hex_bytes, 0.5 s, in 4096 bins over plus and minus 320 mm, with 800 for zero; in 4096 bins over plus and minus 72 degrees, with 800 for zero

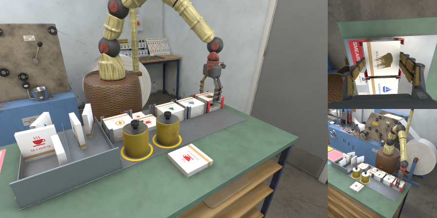R 260 383 977, -1 100 0, 53 0 -85, 103. Base. Camera 456, 0 43 90, 100 -1 0

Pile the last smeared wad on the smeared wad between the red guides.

7FE8008A38087FA800000800800800
